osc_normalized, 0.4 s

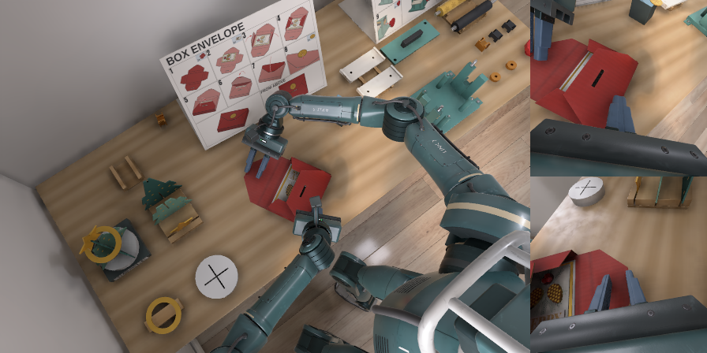R 547 -200 837, -1 71 -70, 100 2 0, 26. L 345 -182 864, 21 -62 -75, -95 -31 -1, 0. Base. Camera 355 80 1871, 14 -26 -96, -88 -48 0

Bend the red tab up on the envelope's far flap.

[0.000, 0.000, 0.000, 0.000, 0.000, 0.000, 0.53, -0.058, -0.006, 0.063, 0.000, 0.000, 0.000, 0.99, 0.000, 0.000, 0.000]
